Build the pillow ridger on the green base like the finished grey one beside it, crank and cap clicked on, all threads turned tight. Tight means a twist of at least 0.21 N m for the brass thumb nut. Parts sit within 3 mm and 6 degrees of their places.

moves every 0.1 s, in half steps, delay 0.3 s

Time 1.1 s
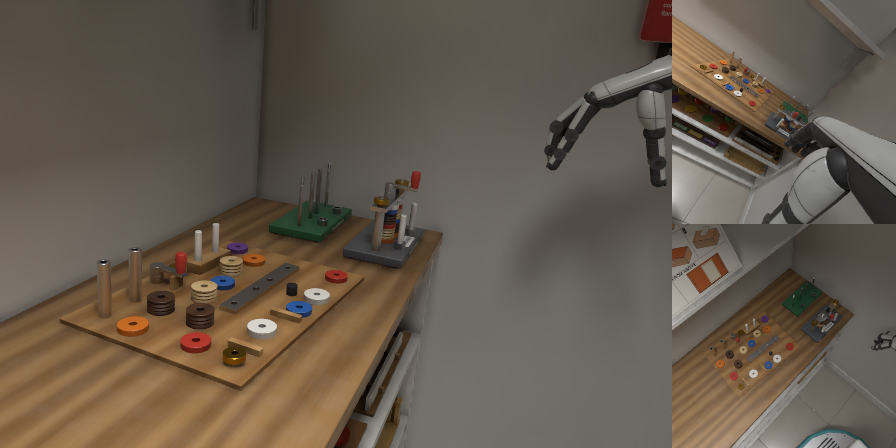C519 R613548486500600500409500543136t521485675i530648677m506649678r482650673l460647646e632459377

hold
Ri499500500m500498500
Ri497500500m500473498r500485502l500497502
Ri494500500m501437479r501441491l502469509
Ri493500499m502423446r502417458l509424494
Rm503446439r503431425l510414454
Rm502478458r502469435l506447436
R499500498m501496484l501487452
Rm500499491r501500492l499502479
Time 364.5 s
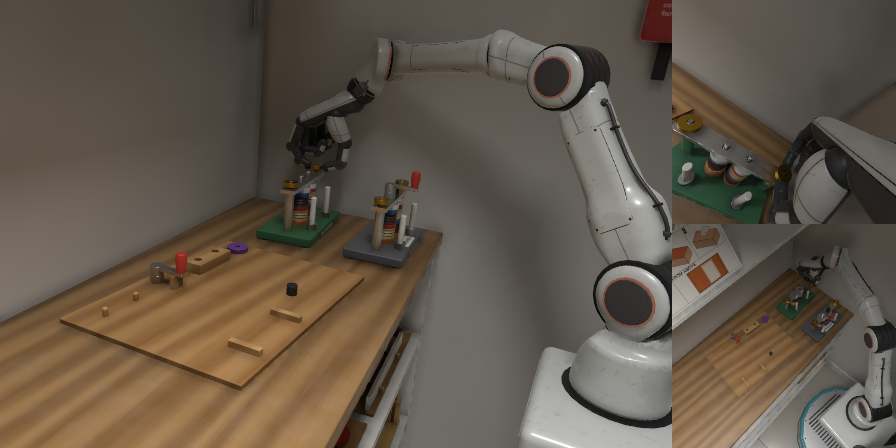C519 R491580571500600500408500538013t524540654i525589657m509562605r486557593l470555584e590513484

R502496496501552499500m500500496r500500496
R503496497503554500500m500500496r500501496l500501497
R503496497503558500500m500500496r500501496l500501497
R500496497501564499500m500500496r500501496l500501497
R500496497501576499500m500501496r499501497l500501497
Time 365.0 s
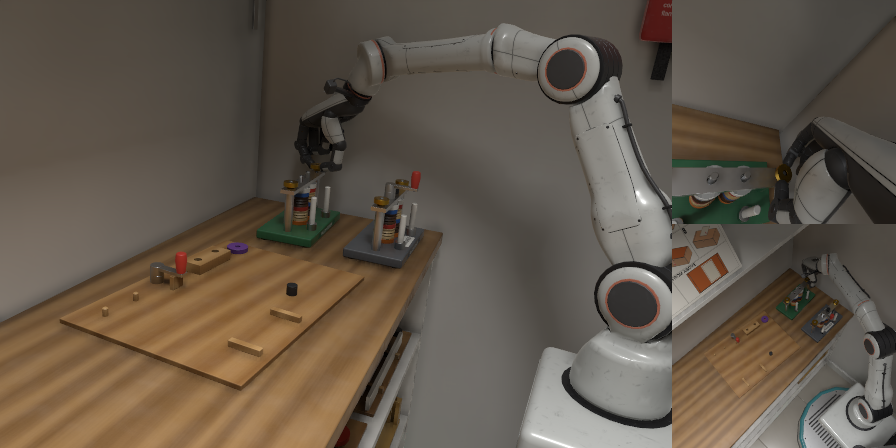C519 R491580571500600500436500577010t524542654i525587656m509561597r486557586l470557578e591510477

R500496497503576497500t501505498i501495498m500501498
R500496497503552497500t500502499i500499499m500500501r500500501l500500501
R499496499500524497500t501500500i500501500m500499503r501499502
R500496500500508497500t501499500i500502500
Rt501498500i500502500r500500501
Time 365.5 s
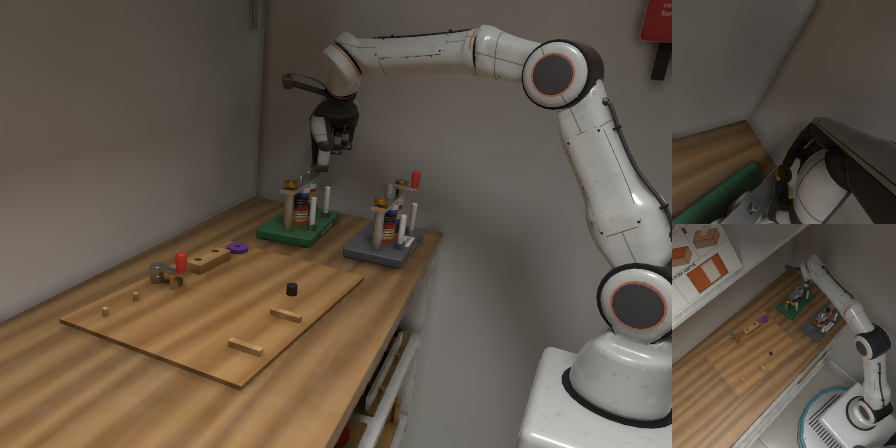C519 R492580570499600501500499600011t523542654i525587656m509562591r486558581l469559573e581514476

R501498499t500498500i499503500
Rt500497500
Ri500502500
Rt501500500i500502500m500500505r500499503l500499502
R501498499500498500500i500502500m500500508
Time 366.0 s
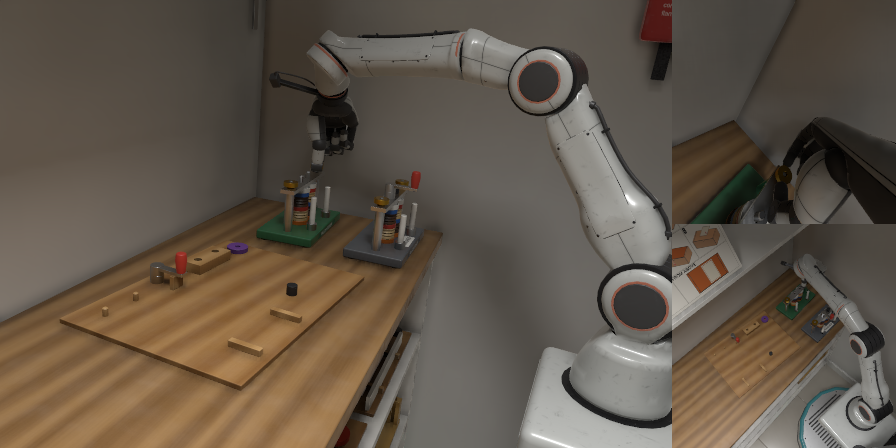C519 R492580570500600501506499600016t524539655i524591656m509561593r487558583l469558575e579515476

R501498499500492500500t500501500m500501509r499501506l501497505
R503498500500472500500t500501500m500501506r499500506l501498505
R503498500499442501500m500501504r499501505l501498504
R501496501499426501500r500500503l500500503
R501496501500428503500r500500503l500500502
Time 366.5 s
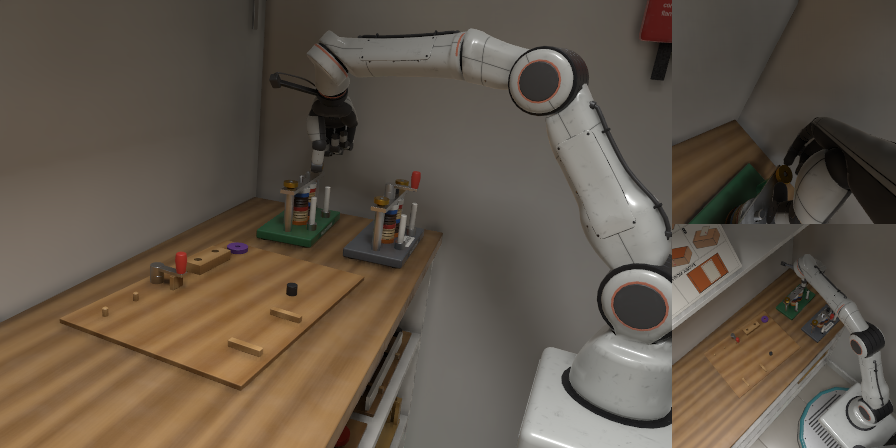C519 R491580570500600501503499600018t524538655i524594656m509561601r486557587l469556578e580515476

R501498501500436503500l500500502
R501498501500442503500r500500501l501500502
R501496501500446503500
R501496501500448503500
R500496500500450503500t500504500i500496500
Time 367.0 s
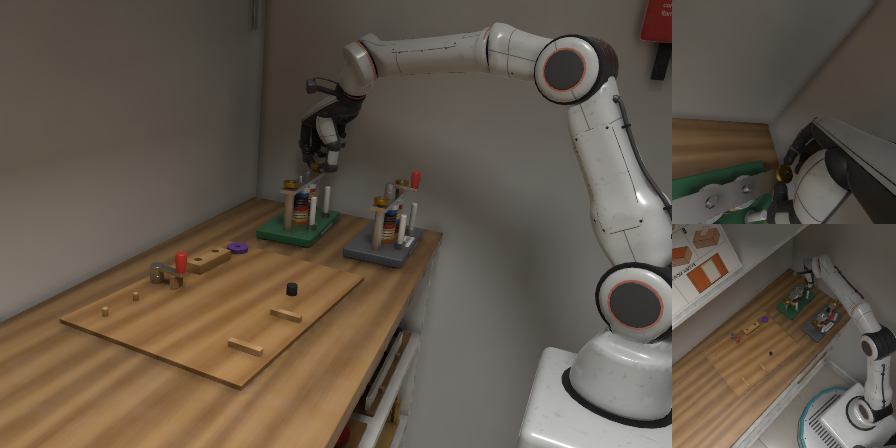C519 R491580571501600500446500584018t524539655i524594656m509562605r486557594l469555584e589510476

R500496500497446503500t500505500i500495500
R500498500497452503500i500495500
R500498500499470501500t500498500i501495500
R501498499499488501500t499499500i500499500
R501498499499500501500t500503498i501497498m500500499r500500498l500501498
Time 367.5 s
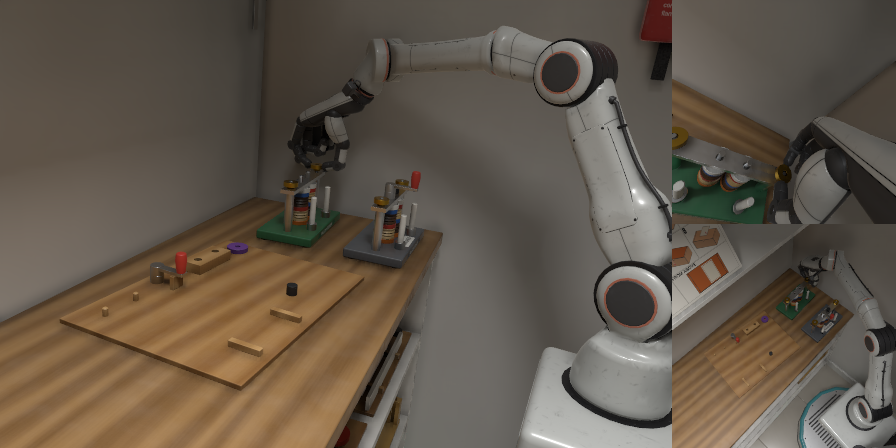C519 R491580571501600501410500543013t525542655i525590657m509562605r486557594l470555585e590513483

R501498499499514501500t500507497i501495497m500499495r500500496l501500496
R503498497499536501500t501508497i501492496r500500496l501501496
R503496497501550501500i501493497m500500495r500500496l501501496
R502496496503552500500t501508498i501492498m500500495r500500496l501501496
R502496496501552499500r500501496
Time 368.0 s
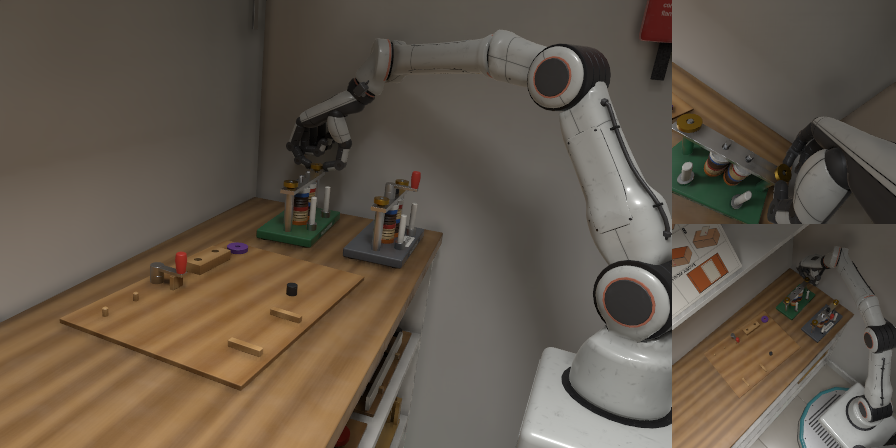C519 R491580571500600500408500539012t524542654i525588656m509562603r486557592l470556583e590513484

R502496496501552499500m500500496r500501496l500501497
R502498496501556499500m500500496r500501496l500501497
R502498496501560499500
R500496497501566499500m500501496r500501496l500501497
R500496497503576497500
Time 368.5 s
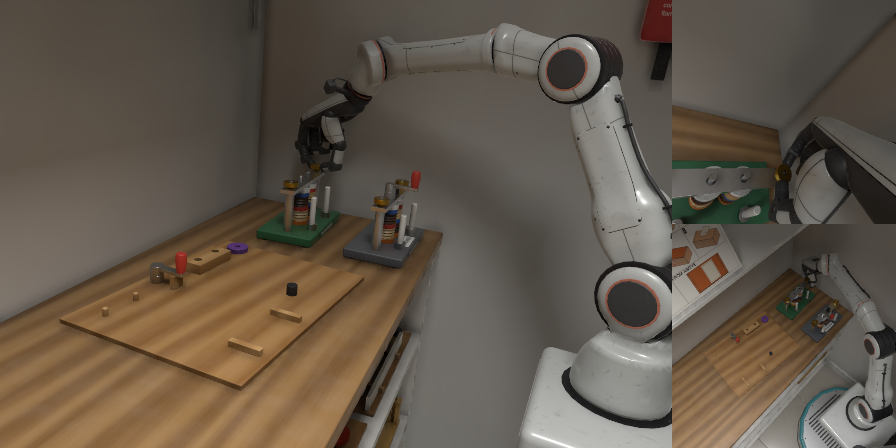C519 R491580571499600500437500578011t523542654i525587657m509561596r486558586l470557577e591510477

R500496497503574497500t502505498i501495498m500500499r500501499
R500496497503546497500t500501499i500499499m500499502r500500502l500499501
R500498497500522497500t501500500i500501500r500499502l500499502
Rt501499500i500502500
Rt500498500i500502500
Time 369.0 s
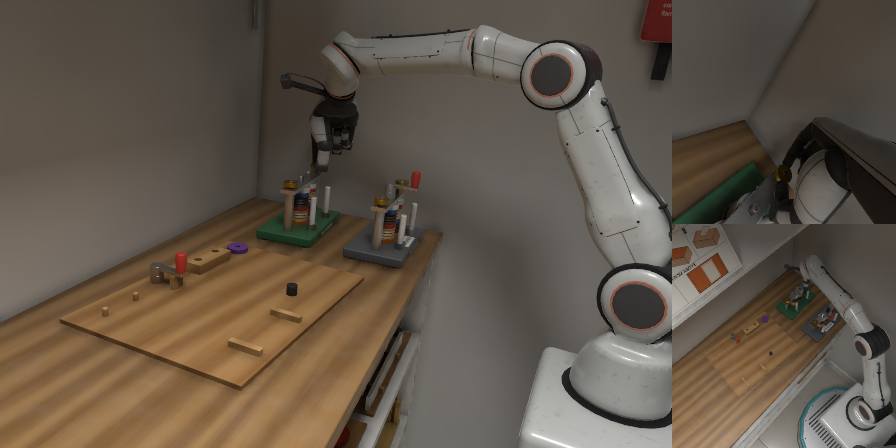C519 R492580570499600500496500600012t523542655i525587657m509562591r486559581l469558573e582513476

Rt500497500i500502500l501500500
Rt499496500i499503500
Rt500499500i499504500m500500503r500500503l501500502
Rt501501500m500500508r500499503l500499505
Rm500500509
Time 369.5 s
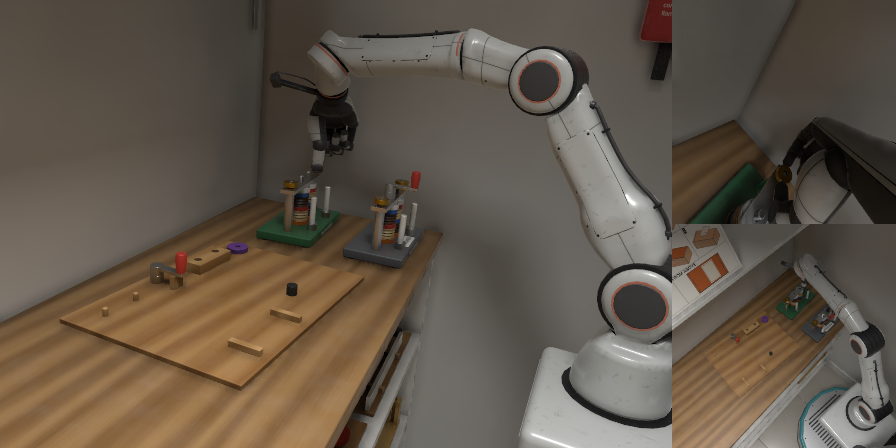C519 R492580570500600500506500600015t523539655i525590657m509561593r487558583l469557575e580515476

R501498499500498500500m499500508r499499503l500500504
R501498499500494500500l500500502
R501498501500474500500m500501503r500500503l500500502
R501498501500442500500r500500503l500500502
R504496502500424500500r500500503l501500502
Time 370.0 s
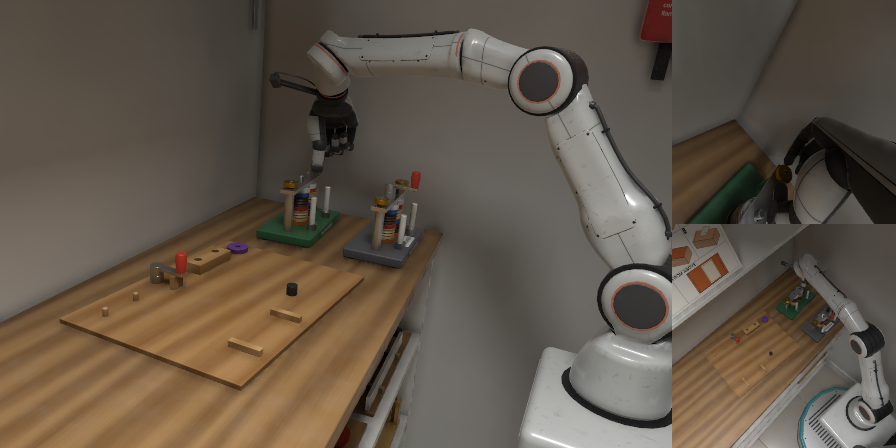C519 R492580570500600500505500600017t524539655i524594657m509561602r486557587l469556580e580515476

R503496500500428503500r500500503l501500502
R501496501500436503500r500500503
R501498501500442503500r500501502l500499501
R501496501500446503500
R501496501500448503500
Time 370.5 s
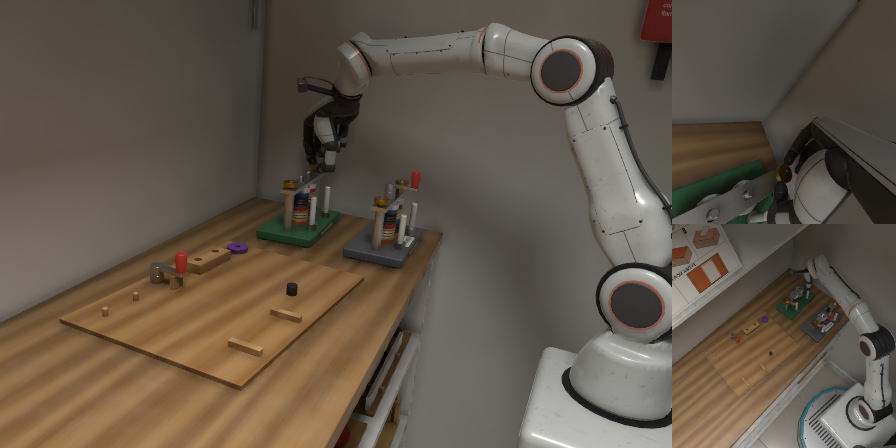C519 R492580571501600500457500590018t524539655i524594657m509562605r486556591l470556583e588510475

R500498500498450504500t501504500i501495500
R500498500497448503500t501505500i501494500
R500498500499452501500t500504500i501494499
R500498500500468503500t499498500i500494500
R500498500t499500499i500497499l501500500
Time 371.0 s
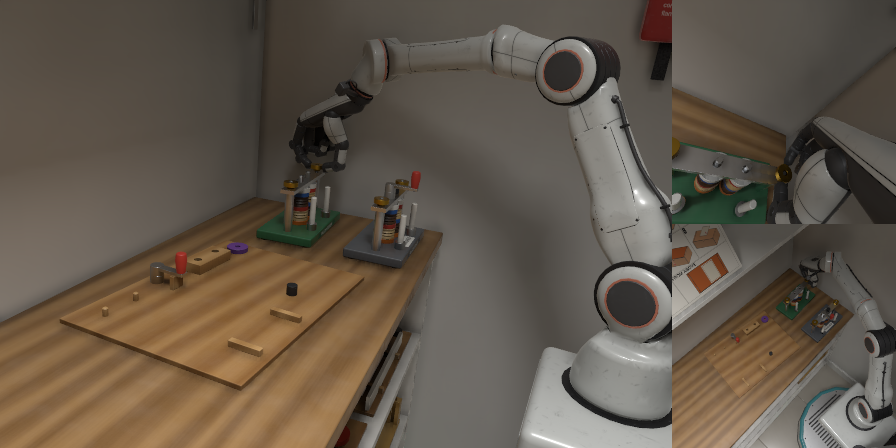C519 R491580571501600501417500556017t524540655i524593657m509562605r486557593l469556584e591511480

R501498499499502501500t500504497i501495497m500500496r500501497l501501497
R501498499499514501500t500507497i501494496r500500496l501501496
R503496497499534501500i501495497m500500495r500500496
R503496497500550500500t501506498m500500495r500500496l501501497
R503496497501554499500t501506498i501494498r500500496l501501497
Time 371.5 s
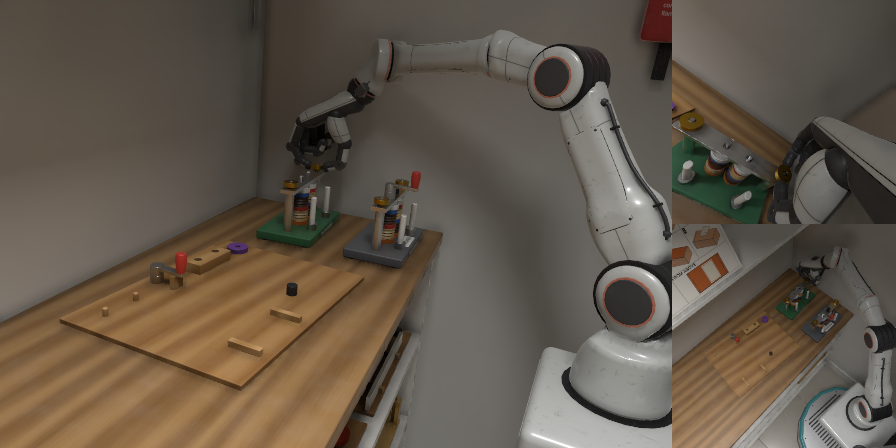C519 R491580571500600501407500536013t524541654i525588657m509562604r486557593l470556584e590513484

R503496497501552499500t502507498m500500496r500501496l501501497
R503496497501552499500t501508498i501492497m500500496r500501496l500501497
R503496497501554499500m500500496r499501496l500500497
R502496496503558500500t501509497m500500496r499501496l500501497
R502496496504566499500m500501496r499501497l500501497
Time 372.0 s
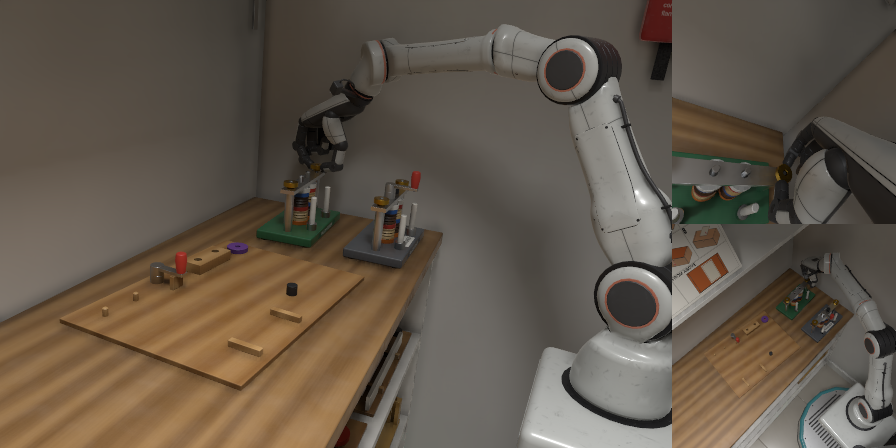C519 R491580571500600499433500574011t524542654i525587656m509562596r486558586l470558577e591510477

R500496497503576497500
R500496497500574497500t501505498i501494498r500501499
R500496497500550497500t500501500i500499500m500499502r500500501l500500501
R501496499500520497500t500499500i500501500l500499501
R501496499500506497500t501499500i500502500
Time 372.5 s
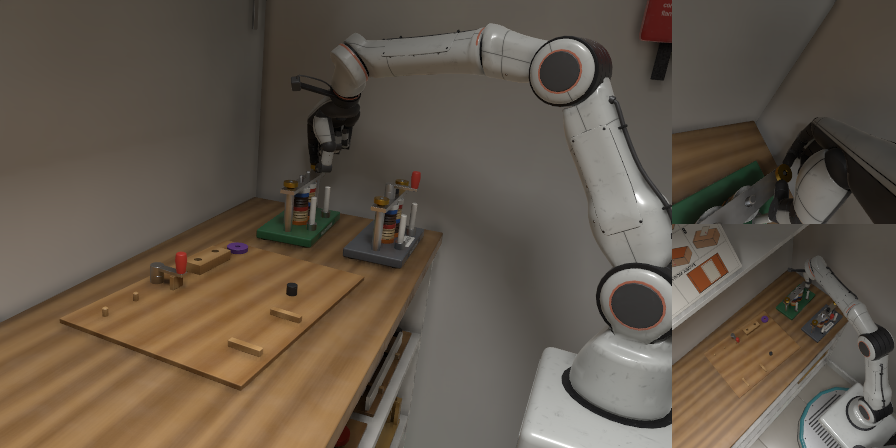C519 R492580570499600500482500598011t524542654i525587656m509563590r486559581l469559573e585511475

Rt501498499i500502499
Ri500503499
Rt500497500i500503500
Rt500499500i500504500m500500504r500499503l501500502
Ri499502500m500499508r500500505l500500504
